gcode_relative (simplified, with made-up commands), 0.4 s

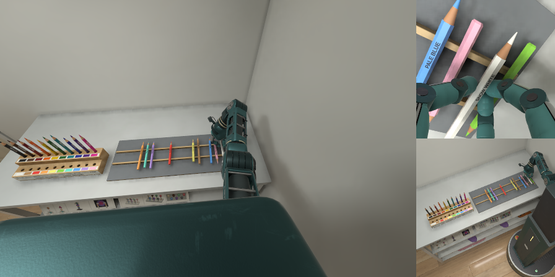R 157 551 49, 13 0 -99, 99 0 13, 8, tips 0 -19 152, 7 4 153, -7 4 152. Base. Head 85 52. Camera 37 75 717, 5 61 -79, 100 -9 0

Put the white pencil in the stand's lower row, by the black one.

G91 G1 X-86.1 Y4.1 Z21.3 A5.9 B9.9 C11.7 S0.0
